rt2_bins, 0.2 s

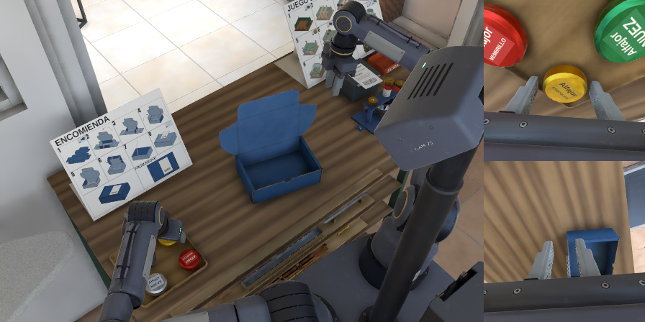R 513 -334 226, 2 11 -99, -97 26 1, 30. L 490 258 26, 24 -25 -94, 72 70 0, 69. Base. Camera -222 480 1150, 55 -36 -76, -59 -81 -3

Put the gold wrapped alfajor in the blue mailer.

0 128 128 128 128 128 128 187 128 128 128 128 128 128 103 128 128 128
